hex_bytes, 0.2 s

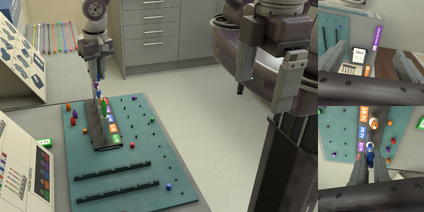R -188 442 871, -5 100 8, -80 1 -60, 16. L 166 237 430, 0 100 -1, 30 -1 -95, 94. Base. Camera 644, 1 54 84, 100 -1 0

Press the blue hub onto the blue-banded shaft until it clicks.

7867D08797FC8037BEFFF7FF7FC7FF800800800000800800800
